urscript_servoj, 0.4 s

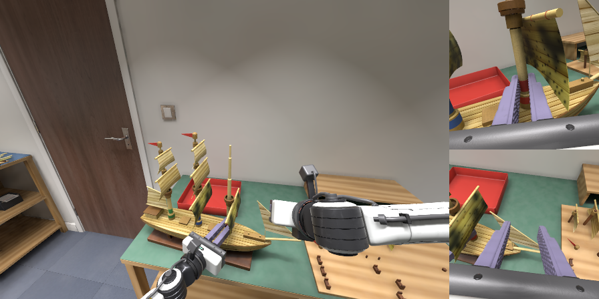R joints 95 56 -99 135 37 -86 -80, 512 -237 266, 76 -15 -63, -25 -96 -9, 47. L joints 31 13 -57 79 -43 -8 76, 611 -96 132, 74 -66 -9, -66 -75 0, 15. Torso joints 391. Base. Camera 161 -14 625, 91 -14 -40, -15 -99 0
servoj([1.6513, 0.9834, -1.7244, 2.3637, 0.6460, -1.5091, -1.3916]) # right
rq_move(161) # right
servoj([0.5370, 0.2279, -0.9973, 1.3720, -0.7556, -0.1386, 1.3270]) # left
rq_move(226) # left
set_torso([0.391])
set_base([0.000, 0.000, 0.0000])

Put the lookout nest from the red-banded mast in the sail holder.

servoj([1.6600, 0.5235, -1.7144, 2.1675, 0.6850, -1.7958, -1.1846]) # right
servoj([0.5414, 0.2312, -1.0027, 1.3759, -0.7505, -0.1427, 1.3280]) # left
rq_move(255) # left
set_torso([0.390])
set_base([0.000, 0.000, -0.0002])
